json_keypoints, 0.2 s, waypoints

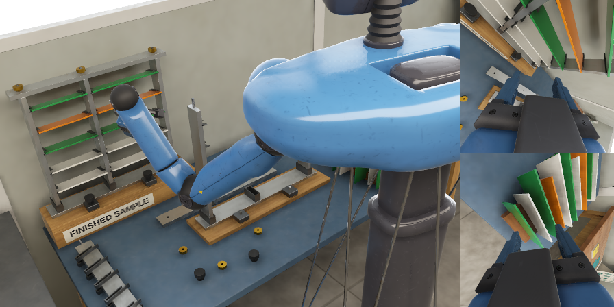R 414 -385 147, 59 -4 -81, 81 -3 59, 73. L 595 474 404, 70 -13 -70, 53 -57 63, 69. Base. Camera -755 605 1074, 81 -26 -52, -35 -93 -7
{"right": {"points": [343.8, -380.1, 244.0, 376.7, -383.5, 119.8, 451.6, -386.7, 174.2]}, "left": {"points": [510.8, 489.8, 488.7, 617.9, 448.4, 432.3, 571.3, 498.9, 376.4]}, "base": [0.0, 0.0, 0.000]}

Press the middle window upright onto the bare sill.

{"right": {"points": [344.6, -379.9, 244.1, 377.5, -383.1, 119.8, 452.3, -386.8, 174.2]}, "left": {"points": [486.1, 555.7, 420.9, 579.1, 515.7, 342.7, 529.8, 577.4, 302.6]}, "base": [-0.1, 0.0, 0.001]}
